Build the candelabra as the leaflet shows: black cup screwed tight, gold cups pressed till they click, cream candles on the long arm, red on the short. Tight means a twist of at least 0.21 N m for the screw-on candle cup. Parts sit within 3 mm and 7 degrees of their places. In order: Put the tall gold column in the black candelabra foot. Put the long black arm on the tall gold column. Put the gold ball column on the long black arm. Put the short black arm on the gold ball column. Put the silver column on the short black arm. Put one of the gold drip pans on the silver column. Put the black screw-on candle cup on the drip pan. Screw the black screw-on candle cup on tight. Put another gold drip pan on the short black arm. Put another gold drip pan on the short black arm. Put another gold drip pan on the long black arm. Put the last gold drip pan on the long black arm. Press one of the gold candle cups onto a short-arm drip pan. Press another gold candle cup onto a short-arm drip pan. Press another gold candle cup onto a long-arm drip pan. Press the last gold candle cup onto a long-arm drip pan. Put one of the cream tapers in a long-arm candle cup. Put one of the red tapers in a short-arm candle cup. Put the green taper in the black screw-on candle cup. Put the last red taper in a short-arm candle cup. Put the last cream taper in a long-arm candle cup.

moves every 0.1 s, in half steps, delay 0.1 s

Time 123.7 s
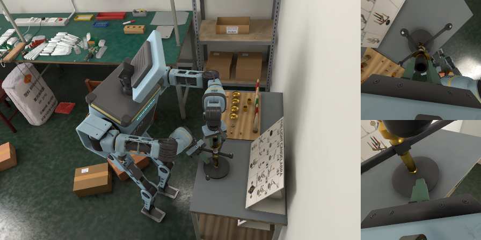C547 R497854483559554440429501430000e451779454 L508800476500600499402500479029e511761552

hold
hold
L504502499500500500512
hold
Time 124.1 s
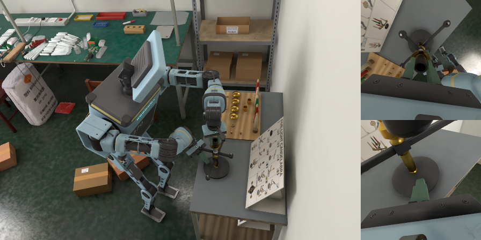C547 R498854483559554440429501430000e451779454 L508800476500600499402500483029e511761552

hold
hold
L505504497500492502500
L505504497500456502500
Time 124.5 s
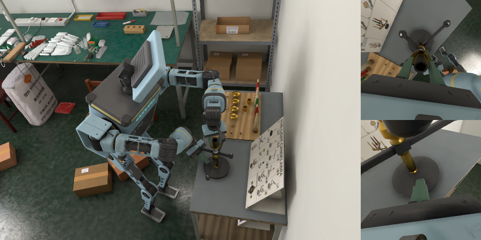C547 R497854483559554440429501430000e451779454 L508800476500600499402500482041e511761552

L504504499500418500500e500492502
L504502499502400500500
L504502499500396502500
L504504499500394502500
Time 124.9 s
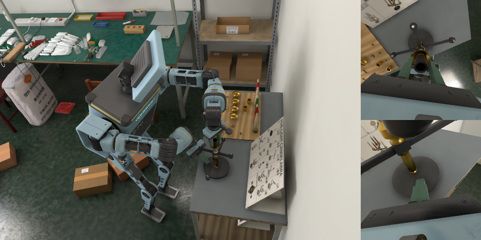C547 R498854483559554440429501430000e450779454 L508800476500600499429499430041e511760553

L504502499500394500500
L505502497502396500500
L505504497500396500500
L505502497500394500500
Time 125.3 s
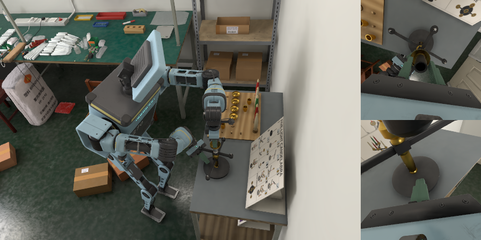C547 R497854483559554440429501430000e450779454 L508800476500600499499499400041e511760552

L504502499500394502500
L504502499500396502500
L504504499500396500500e501492504
L504504499500394500500
